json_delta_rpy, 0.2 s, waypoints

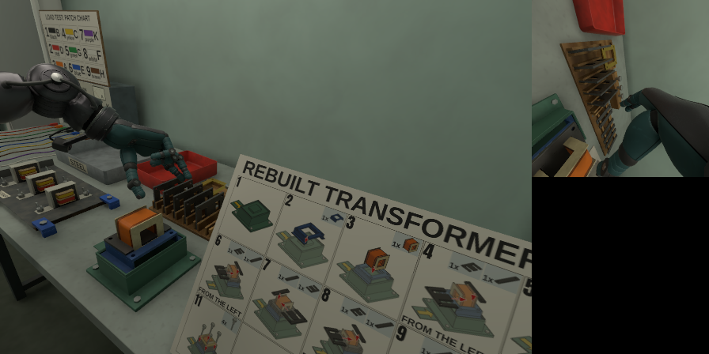R 724 -153 151, -1 -68 -73, 99 8 -9, 93, tips 15 -10 122, 23 104 119, 6 105 123, -9 31 78, -18 32 70. Base. Camera 416 -563 402, 79 45 -42, 53 -84 8

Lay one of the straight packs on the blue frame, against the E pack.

{"arm": {"position": {"x": 42.8, "y": -36.6, "z": -4.8}, "rotation": {"roll": 12.5, "pitch": -0.4, "yaw": 0.0}, "index": {"index_x": 0.0, "index_y": 0.2, "index_z": -0.3}, "middle": {"middle_x": 0.0, "middle_y": 0.2, "middle_z": 0.0}, "ring": {"ring_x": 0.0, "ring_y": -0.1, "ring_z": -0.6}, "little": {"little_x": 0.3, "little_y": 0.3, "little_z": 0.7}}, "base": {"forward": -0.1, "left": -0.1, "turn_left": 0.0}}
